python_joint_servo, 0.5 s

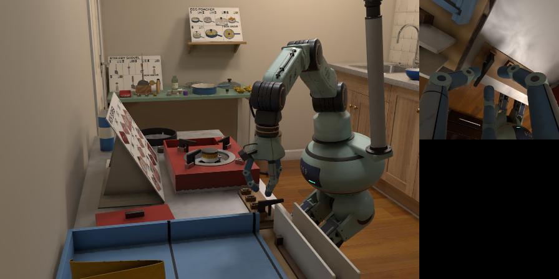R joints -44 46 54 -8 72 141, 453 448 90, -1 0 -100, -9 -100 0, 30, tips 0 -23 147, 20 12 146, -20 12 146. Torso joints 180. Base. Camera 917 1371 535, -30 -91 -29, -95 31 0
arm.servo_j([-0.770, 0.810, 0.941, -0.133, 1.262, 2.467])
arm.gripper.move(0.030)
arm.move_thumb(0.000, -0.023, 0.147)
arm.move_index(0.020, 0.012, 0.146)
arm.move_middle(-0.020, 0.012, 0.146)
torso.move(0.180)
base.move(0.000, 0.000, 0.000)

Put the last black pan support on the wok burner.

arm.servo_j([-0.765, 0.819, 0.962, -0.133, 1.228, 2.483])
arm.move_middle(-0.020, 0.011, 0.146)
